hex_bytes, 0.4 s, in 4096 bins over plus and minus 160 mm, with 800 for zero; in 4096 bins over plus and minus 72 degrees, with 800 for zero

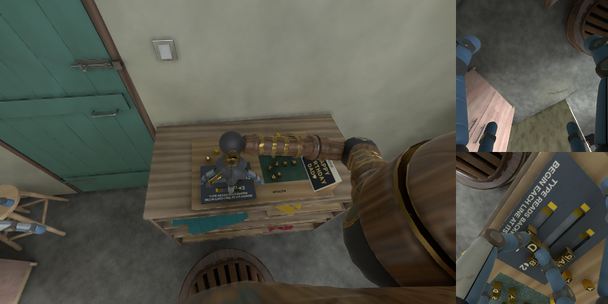R 14 758 363, 1 100 0, 1 0 100, 18, tips 0 -18 179, 129 0 170, 0 20 179, -129 0 170. L -624 547 92, 0 100 0, 96 0 28, 195, tips 0 110 179, 110 0 179, 0 -110 179, -110 0 179. Base. Head -16 55. Camera 847, 0 82 57, 100 0 0

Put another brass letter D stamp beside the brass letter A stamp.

8CC7C493180480075DFB9800800800800800800800800800800800800800800800800800800000800800800800800800800800800800800800800800800800800
